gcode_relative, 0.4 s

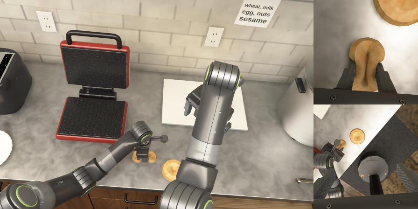R 609 75 466, 0 0 -100, 0 -100 0, 110. L 567 253 23, 8 -7 -99, -70 -71 0, 34. Camera 197 -105 1137, 43 39 -81, 74 -67 8

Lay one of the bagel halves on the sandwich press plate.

T2 G91 G1 X0.3 Y0.9 Z6.7 A-0.4 B-0.3 C0.0 S32.8
